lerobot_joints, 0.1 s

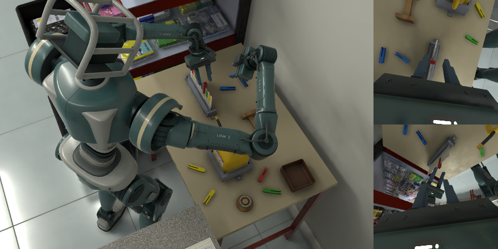R joints 64 61 -54 99 -76 82 103, 476 -242 311, 9 53 -84, -92 -28 -28, 36. L joints 67 -1 -75 59 -93 77 -65, 472 -123 164, -21 -41 -89, -88 48 -1, 36. Torso joints 457. Base. Camera -467 -661 1596, 43 29 -86, 57 -82 1
{"right_j1.pos": 64.4, "right_j2.pos": 61.3, "right_j3.pos": -53.8, "right_j4.pos": 99.3, "right_j5.pos": -76.4, "right_j6.pos": 82.2, "right_j7.pos": 103.3, "right_grip.pos": 32, "left_j1.pos": 67.1, "left_j2.pos": -1.1, "left_j3.pos": -75.2, "left_j4.pos": 59.1, "left_j5.pos": -93.3, "left_j6.pos": 77.3, "left_j7.pos": -64.5, "left_grip.pos": 32, "t1.pos": 457.3, "forward.pos": 0.0, "left.pos": 0.0, "turn_left.pos": 0.0}

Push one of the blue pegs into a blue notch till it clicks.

{"right_j1.pos": 64.9, "right_j2.pos": 54.9, "right_j3.pos": -58.9, "right_j4.pos": 96.2, "right_j5.pos": -86.8, "right_j6.pos": 82.4, "right_j7.pos": 102.9, "right_grip.pos": 32, "left_j1.pos": 63.8, "left_j2.pos": 5.2, "left_j3.pos": -72.0, "left_j4.pos": 70.8, "left_j5.pos": -92.8, "left_j6.pos": 73.7, "left_j7.pos": -58.2, "left_grip.pos": 32, "t1.pos": 457.2, "forward.pos": -0.2, "left.pos": 0.1, "turn_left.pos": 0.0}
